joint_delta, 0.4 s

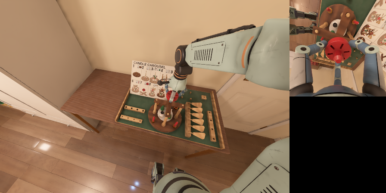R joints -21 11 104 -4 58 32, 413 155 292, 0 -1 -100, 99 -16 1, 63, tips 0 -38 146, 35 20 146, -34 20 146. Torso joints 282. Base. Camera 43 228 743, 57 15 -81, 25 -97 0

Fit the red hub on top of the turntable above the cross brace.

R496500514494478504485t500511497i486492496m515493496 B500500500
